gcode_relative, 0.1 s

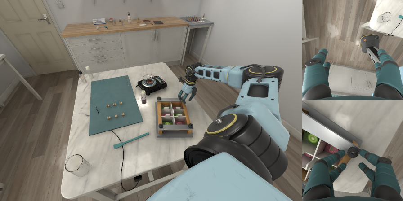R 369 -606 93, 0 0 -100, -16 -99 0, 31, tips 18 -24 131, 19 23 131, -19 23 131, -19 -24 131. L 359 370 475, 0 0 -100, -19 -98 0, 112, tips 19 66 131, 19 -66 131, -19 -66 131, -19 66 131. Base. Head -43 46. Camera 111 -56 655, 51 -48 -71, -68 -73 0

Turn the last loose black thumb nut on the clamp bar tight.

T1 G91 G1 X0.6 Y-3.8 Z-0.2 A0.0 B0.0 C11.5 S31.0
